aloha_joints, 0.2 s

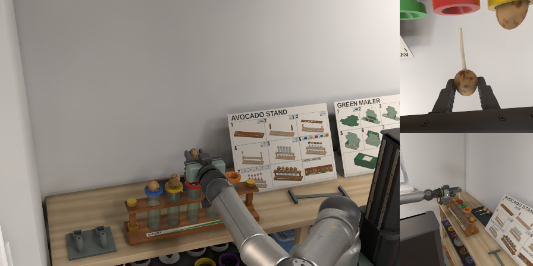R joints -47 80 -98 139 34 -2 43, 346 -335 272, -1 -100 -1, 100 -1 0, 35. Torso joints 459. Base. Camera 765 865 985, -30 -84 -45, -95 33 3
[-0.824, 1.398, -1.710, 2.418, 0.594, -0.038, 0.754, 0.31, 0.459, 0.000, 0.000, 0.000]

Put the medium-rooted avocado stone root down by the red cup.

[-0.823, 1.407, -1.692, 2.427, 0.607, -0.057, 0.766, 0.28, 0.459, 0.000, 0.000, 0.000]
